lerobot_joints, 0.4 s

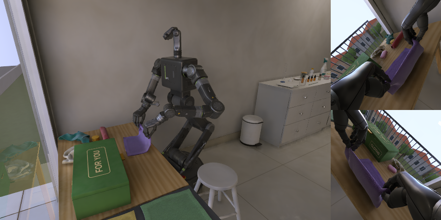R joints 27 5 -60 106 -10 -84 50, 409 69 803, 14 3 -99, 97 21 14, 0, tips 17 45 122, 22 61 126, 4 53 124, -12 51 122, -27 53 110. L joints 10 51 -17 109 63 -53 -15, 441 269 815, 11 -9 -99, -78 60 -14, 0, tips 15 -43 123, 22 -56 127, 3 -54 125, -13 -47 122, -28 -49 110. Torso joints 298. Base. Camera 1001 1274 1419, -53 -77 -35, -82 57 -1
{"right_j1.pos": 27.1, "right_j2.pos": 5.4, "right_j3.pos": -60.4, "right_j4.pos": 105.9, "right_j5.pos": -9.8, "right_j6.pos": -84.1, "right_j7.pos": 50.1, "right_grip.pos": 0, "right_thumb_x.pos": 17.2, "right_thumb_y.pos": 45.0, "right_thumb_z.pos": 121.6, "right_index_x.pos": 21.7, "right_index_y.pos": 60.7, "right_index_z.pos": 126.0, "right_middle_x.pos": 3.7, "right_middle_y.pos": 53.2, "right_middle_z.pos": 124.2, "right_ring_x.pos": -12.5, "right_ring_y.pos": 51.4, "right_ring_z.pos": 121.8, "right_little_x.pos": -27.1, "right_little_y.pos": 53.3, "right_little_z.pos": 109.6, "left_j1.pos": 9.8, "left_j2.pos": 51.4, "left_j3.pos": -16.9, "left_j4.pos": 109.2, "left_j5.pos": 62.6, "left_j6.pos": -52.6, "left_j7.pos": -15.2, "left_grip.pos": 0, "left_thumb_x.pos": 14.9, "left_thumb_y.pos": -43.4, "left_thumb_z.pos": 122.8, "left_index_x.pos": 22.2, "left_index_y.pos": -55.9, "left_index_z.pos": 126.9, "left_middle_x.pos": 3.3, "left_middle_y.pos": -53.6, "left_middle_z.pos": 124.7, "left_ring_x.pos": -12.6, "left_ring_y.pos": -47.1, "left_ring_z.pos": 122.0, "left_little_x.pos": -27.5, "left_little_y.pos": -48.9, "left_little_z.pos": 109.6, "t1.pos": 297.9, "forward.pos": 0.0, "left.pos": 0.0, "turn_left.pos": 0.0}

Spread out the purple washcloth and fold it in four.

{"right_j1.pos": 27.3, "right_j2.pos": 5.5, "right_j3.pos": -60.0, "right_j4.pos": 105.6, "right_j5.pos": -9.5, "right_j6.pos": -83.8, "right_j7.pos": 49.9, "right_grip.pos": 0, "right_thumb_x.pos": 18.6, "right_thumb_y.pos": 65.9, "right_thumb_z.pos": 110.8, "right_index_x.pos": 19.7, "right_index_y.pos": 41.4, "right_index_z.pos": 118.5, "right_middle_x.pos": 4.2, "right_middle_y.pos": 47.9, "right_middle_z.pos": 121.6, "right_ring_x.pos": -12.5, "right_ring_y.pos": 52.1, "right_ring_z.pos": 121.8, "right_little_x.pos": -27.0, "right_little_y.pos": 53.9, "right_little_z.pos": 109.6, "left_j1.pos": 10.4, "left_j2.pos": 51.1, "left_j3.pos": -17.1, "left_j4.pos": 108.6, "left_j5.pos": 62.5, "left_j6.pos": -52.8, "left_j7.pos": -15.4, "left_grip.pos": 0, "left_thumb_x.pos": 19.2, "left_thumb_y.pos": -68.6, "left_thumb_z.pos": 109.6, "left_index_x.pos": 19.4, "left_index_y.pos": -34.6, "left_index_z.pos": 117.7, "left_middle_x.pos": 4.6, "left_middle_y.pos": -46.0, "left_middle_z.pos": 121.7, "left_ring_x.pos": -12.6, "left_ring_y.pos": -47.5, "left_ring_z.pos": 122.0, "left_little_x.pos": -27.4, "left_little_y.pos": -49.4, "left_little_z.pos": 109.6, "t1.pos": 297.9, "forward.pos": 0.0, "left.pos": 0.0, "turn_left.pos": 0.0}
